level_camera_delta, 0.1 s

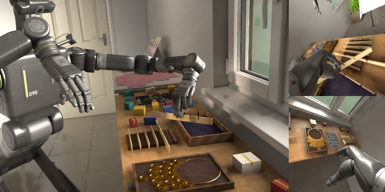R -210 210 712, -1 100 0, 79 1 -61, 96, tips 15 -12 123, 21 106 124, 4 106 125, -13 107 122, -28 104 102. L 110 376 1005, -7 99 -10, 53 12 84, 0, tips 15 -41 124, 23 -55 125, 7 -55 125, -9 -41 57, -21 -40 52. Base. Camera 466, -2 28 96, 100 8 0

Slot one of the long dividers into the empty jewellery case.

R500499500 L518500509497459501500t503478490i498512495m498510494r499499499l500500500 B500500500
